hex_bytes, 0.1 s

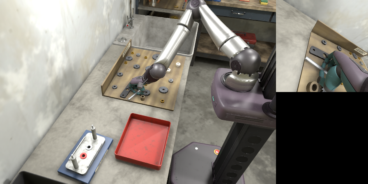R 3 832 880, 0 100 0, -80 0 60, 0, tips 18 35 106, 19 56 108, 7 43 64, -10 41 57, -22 41 52. Base. Camera 1697, 1 68 73, 100 -1 0

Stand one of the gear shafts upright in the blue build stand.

8018017E7800800800FFF800800800800800800800800800800800800800800800800800800
